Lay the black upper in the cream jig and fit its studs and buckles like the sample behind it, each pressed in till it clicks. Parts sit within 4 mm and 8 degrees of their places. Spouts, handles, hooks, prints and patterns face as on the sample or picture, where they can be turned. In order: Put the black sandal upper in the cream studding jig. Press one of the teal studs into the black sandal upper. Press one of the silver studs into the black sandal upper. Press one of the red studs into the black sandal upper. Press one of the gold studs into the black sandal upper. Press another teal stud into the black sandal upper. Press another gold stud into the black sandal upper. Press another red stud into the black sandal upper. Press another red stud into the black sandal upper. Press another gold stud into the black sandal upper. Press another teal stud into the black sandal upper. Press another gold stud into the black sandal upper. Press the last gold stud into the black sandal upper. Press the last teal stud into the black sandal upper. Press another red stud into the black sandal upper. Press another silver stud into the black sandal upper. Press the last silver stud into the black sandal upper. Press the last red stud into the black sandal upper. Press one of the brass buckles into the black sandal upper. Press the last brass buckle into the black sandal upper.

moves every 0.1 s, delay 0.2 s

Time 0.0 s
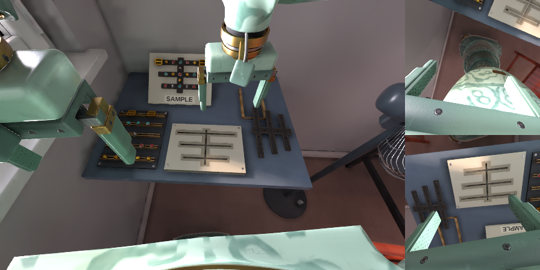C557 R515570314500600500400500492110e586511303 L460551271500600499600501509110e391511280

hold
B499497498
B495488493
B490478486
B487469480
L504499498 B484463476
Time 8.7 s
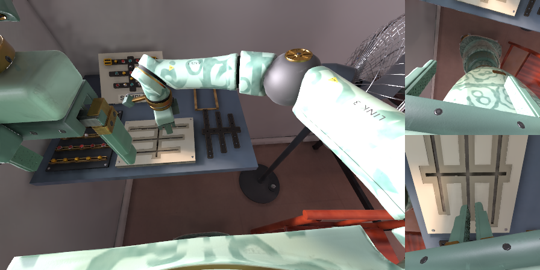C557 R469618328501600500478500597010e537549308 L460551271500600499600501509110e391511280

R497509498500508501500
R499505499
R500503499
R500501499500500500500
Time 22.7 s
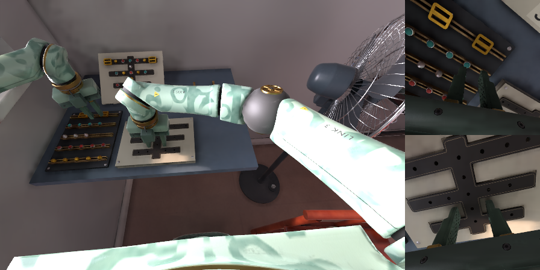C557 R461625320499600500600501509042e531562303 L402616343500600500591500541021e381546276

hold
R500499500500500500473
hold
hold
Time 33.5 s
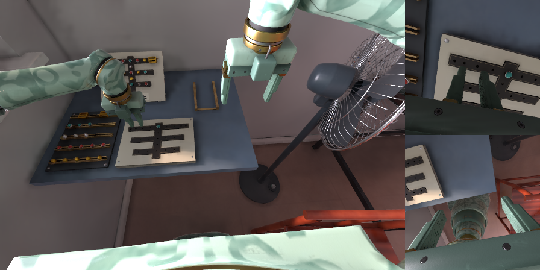C557 R525571319500600500600500508090e594530305 L433619335501600500599499514022e387547282

L448500492500491500500
L448500493500491500500
L449500493499491500500
L452500493499490501500
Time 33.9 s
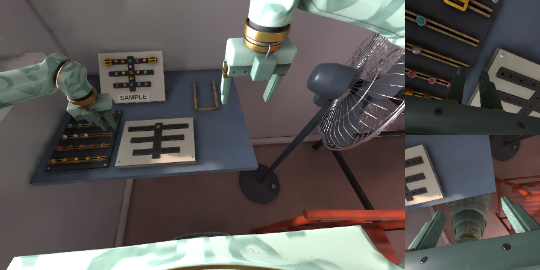C557 R525571319500600500600500508090e594530305 L410619332501600501596499527022e377546271

L458501494500491501500
L473505496500493500500
L487508498500495500500
L495506499
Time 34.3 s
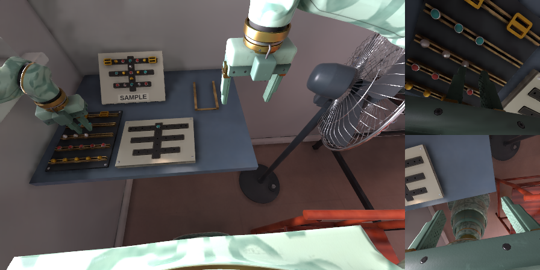C557 R525571319500600500600500508090e594530305 L393620329501600500592499539022e372545263

hold
hold
hold
L501506499
L502511499
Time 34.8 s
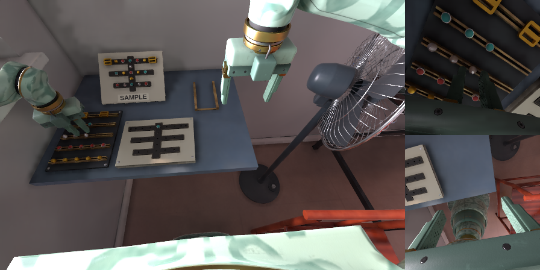C557 R525571319500600500600500508090e594529305 L391622329500600500591500541022e372546263

L501510499
L500505500
L501502500
hold
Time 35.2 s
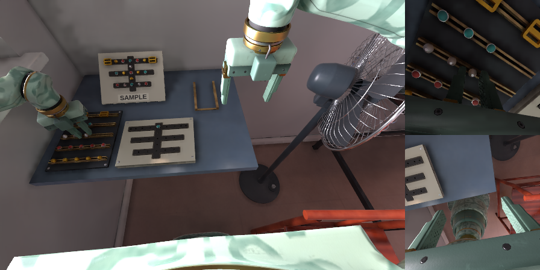C557 R525571319501600500600500508090e594529305 L392626328500600500591500541022e372548263

hold
L500500499500499500478
hold
hold
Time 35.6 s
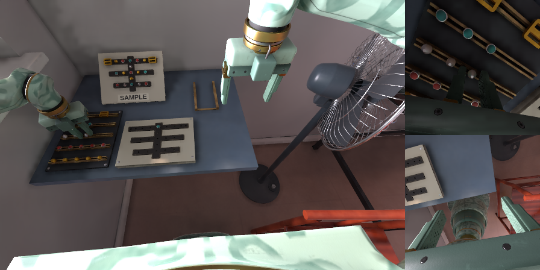C557 R525571319500600500600500508090e594529305 L392626329500600500591500541022e372548263

L500499500
L500498500
L500493500
L502486499500501500500
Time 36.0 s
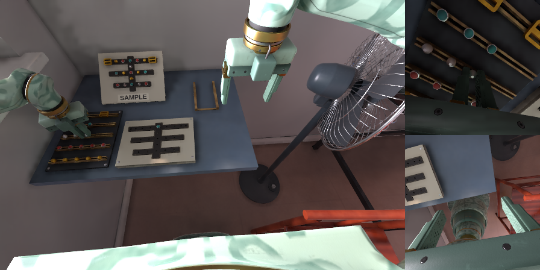C557 R525571319501600500600500508090e594529305 L392626329500600500591500542011e372548263

L514482500500502500500
L528482501500503500500
L542489501500505500500
L550495502500507500500
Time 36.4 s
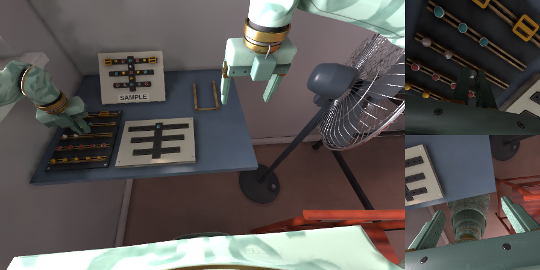C557 R525571319501600500600499508090e594530305 L398619329500600500592500539011e373545265

L553499501500508500500
L553500501500508500500
L553500501500507500500
L553499502500507499500
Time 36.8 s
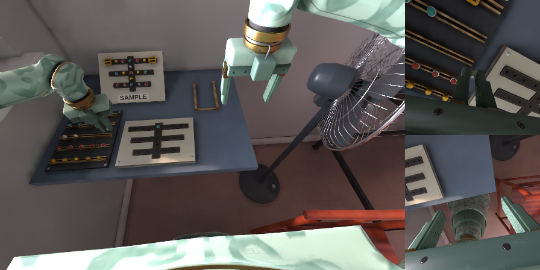C557 R525571319501600500600499508090e594529305 L418618330500600500595500530011e377546271

L553499502500508499500
L552500501500508500500
L549501501500507500500e530508522
L543503501500507499500
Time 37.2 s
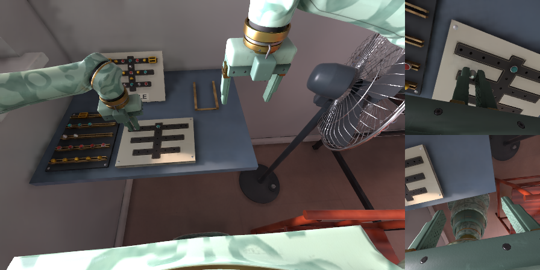C557 R525571319501600500600499508090e594529305 L444618332499600500598501517011e391547286

L528508501500506499500
L512511500500504500500
L503507500
L500502499501501499500
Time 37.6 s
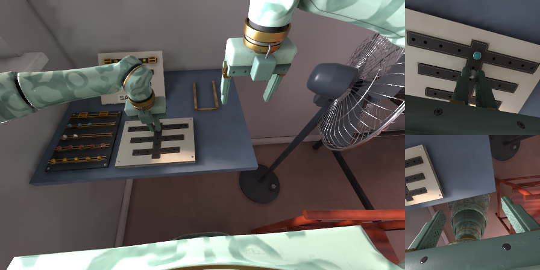C557 R525571319501600500600500508090e593529305 L457622332499600500600501509011e400551291

hold
L500499500500500500500
hold
hold
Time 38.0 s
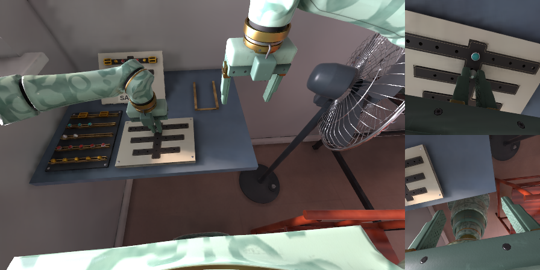C557 R525571319501600500600500508090e594529305 L457622332500600500600500508011e400551291

L499503499
L499505498
L499506499
L500507500
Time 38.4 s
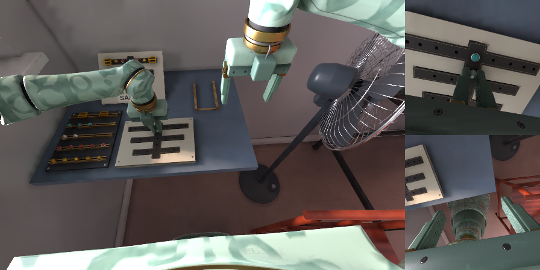C557 R525571319500600500600500508090e594529305 L457623332500600500600500508011e400552291

L500510500
L500513499
L499513499
L500512499
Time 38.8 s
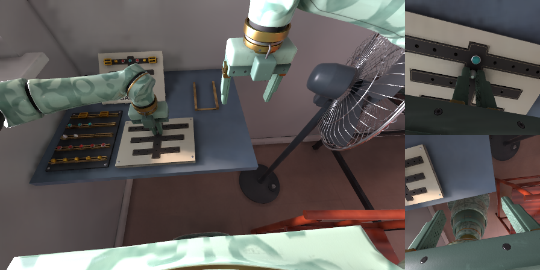C557 R525571320500600500600500508090e593530305 L456626333500600501600500508011e401553291

R500500502
hold
L500510499
L500506499
L500502499499500500510
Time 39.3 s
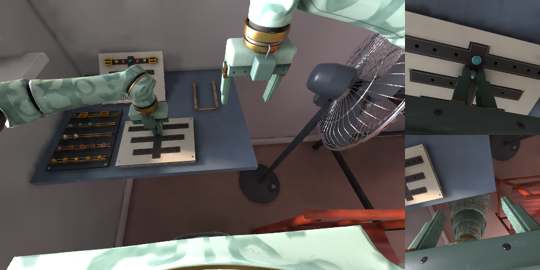C557 R525571320500600500600500508090e594530305 L456626333500600501600500508011e401553292

L500501499500500500508
L500501499500500499500
hold
L500500499
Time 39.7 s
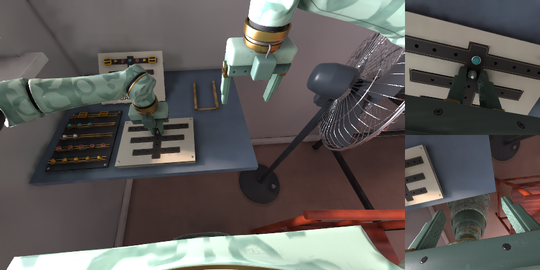C557 R525571319500600500600500508090e594529305 L456626332499600500600501508019e401553291

L500495499
L498490499
L488485496
L477483493
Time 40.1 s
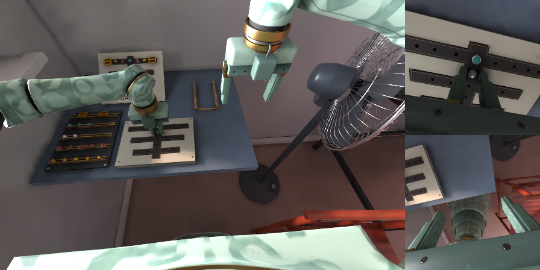C557 R525571319500600500600500508090e594529305 L456624332500600500600500508019e400552291

L465489490
L458496488
L454500487500500501500
L454500487
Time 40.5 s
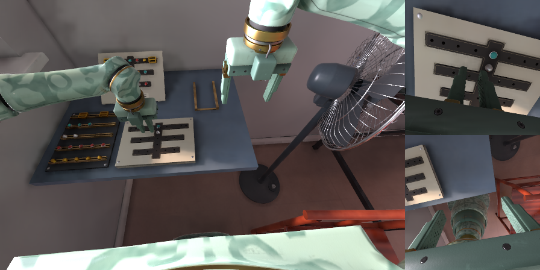C557 R525571319500600500600500508090e594529305 L445619329500600500600500508019e388548283

L454500487
L454500487
L458500488
L464502489
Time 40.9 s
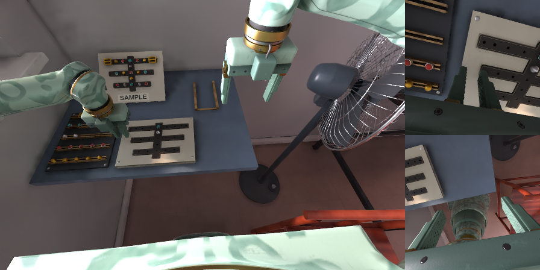C557 R525571319500600500600500508090e594529305 L424619323500600500600500508019e376545270

L477505493
L490508497
L497506499
hold
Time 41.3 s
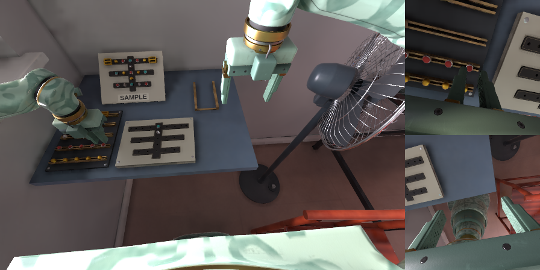C557 R525571320500600500600500508090e594529305 L412621319500600500600500508019e372545263

hold
hold
L501506500
L501511499
L500510499
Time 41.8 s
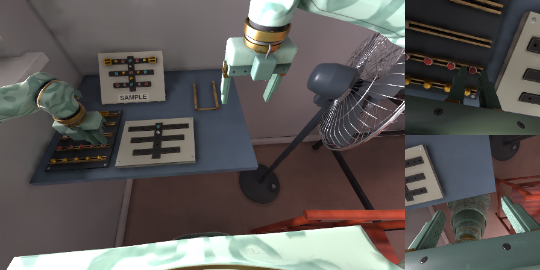C557 R525571319500600500600500508090e594529305 L411622319500600500600500508019e372546263

L500505499
L500502500
hold
hold
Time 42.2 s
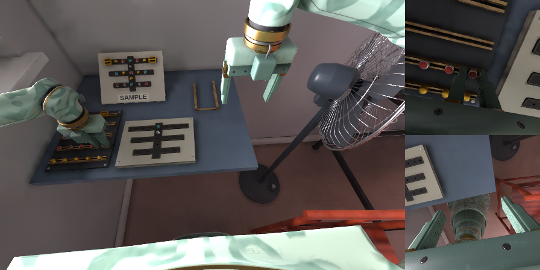C557 R525571319501600500600500508090e594529305 L411626318500600500600500508019e372547263

L501499499501500500481
hold
hold
L500500500
